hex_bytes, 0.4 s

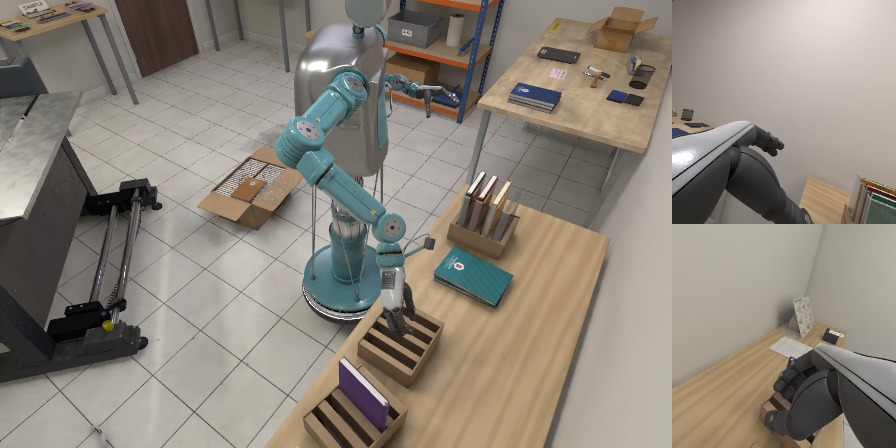R 152 819 515, 41 88 -25, -46 -3 -89, 25, tips 15 26 124, 24 66 125, 7 67 125. L 401 800 1459, 31 41 -86, -93 33 -17, 96, tips 15 12 123, 21 -106 124, 4 -106 125. Base. Camera 1093, -1 70 72, 100 2 0

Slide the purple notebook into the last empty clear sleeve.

6BAC5D7686F7836A60BCB800800800800800800800800800800800800800800800000800800800800800800800800800800800800
